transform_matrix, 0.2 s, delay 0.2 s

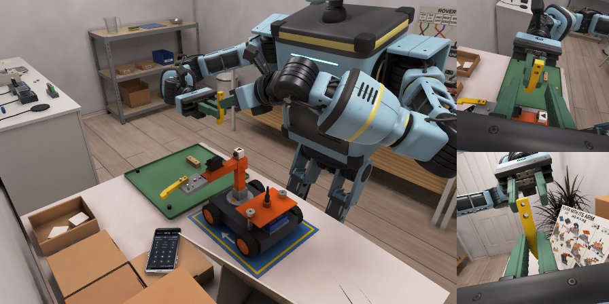R 471 -27 1180, -1 100 1, 100 1 0, 13. L 475 28 1226, 1 -89 -45, -100 -1 -1, 36. Base. Camera 945 579 1517, -55 -66 -51, -76 65 -2
right matrix: 0.002 1.000 -0.005 0.471 -0.006 0.005 1.000 -0.027 1.000 -0.002 0.006 1.180; gripper: 0.013
left matrix: -0.006 -1.000 0.009 0.475 -0.446 -0.006 -0.895 0.028 0.895 -0.009 -0.446 1.226; gripper: 0.036
base: 0.000 0.000 0.000

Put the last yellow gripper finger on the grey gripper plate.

right matrix: 0.002 1.000 -0.005 0.471 -0.006 0.005 1.000 -0.026 1.000 -0.002 0.006 1.179; gripper: 0.000
left matrix: -0.003 -1.000 0.011 0.474 -0.446 -0.009 -0.895 0.026 0.895 -0.007 -0.445 1.226
